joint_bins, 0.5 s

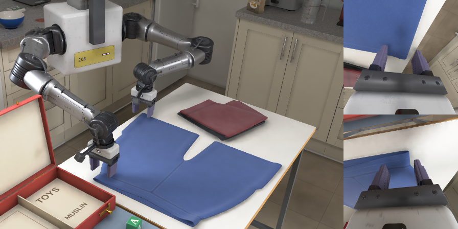R joints 101 35 -122 67 109 -71 97, 651 -322 44, 0 0 -100, -94 -33 0, 59. L joints 87 24 -96 117 84 -85 26, 408 35 43, 0 0 -100, -92 -39 0, 59. Torso joints 292. Base. Camera 1677 -999 969, -63 60 -50, 65 76 8

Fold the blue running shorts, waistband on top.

118 125 129 122 125 134 127 160 120 127 123 124 118 133 126 160 128 128 128 128
